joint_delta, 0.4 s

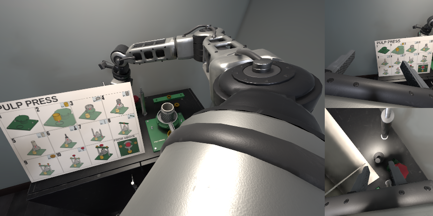R joints 72 64 -85 90 -98 65 2, 499 -353 127, 22 10 -97, 42 -91 0, 46. L joints 40 53 -10 138 -109 71 1, 425 150 423, 69 -60 -39, -72 -63 -30, 110. Torso joints 478. Base. Head -57 47. Camera 83 -67 551, 37 -57 -73, -84 -54 0

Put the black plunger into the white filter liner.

R493492497497492491508500 B500500500
